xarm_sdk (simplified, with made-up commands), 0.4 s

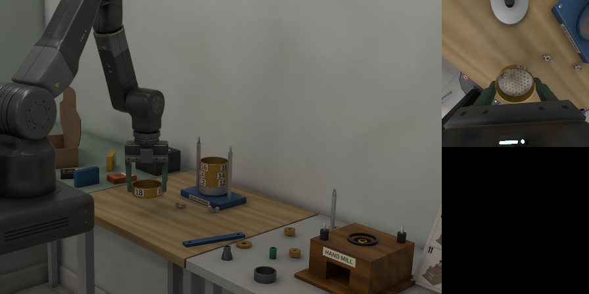R 424 22 74, 0 0 -100, 79 -62 0, 79. Base. Camera -674 -1419 658, 66 70 -25, 73 -68 3
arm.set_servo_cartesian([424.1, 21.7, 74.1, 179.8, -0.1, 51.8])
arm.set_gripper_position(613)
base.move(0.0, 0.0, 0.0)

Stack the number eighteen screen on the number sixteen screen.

arm.set_servo_cartesian([478.5, 14.6, 146.9, 179.8, 0.0, 51.8])
arm.set_gripper_position(537)
base.move(-0.1, -0.1, 0.0)
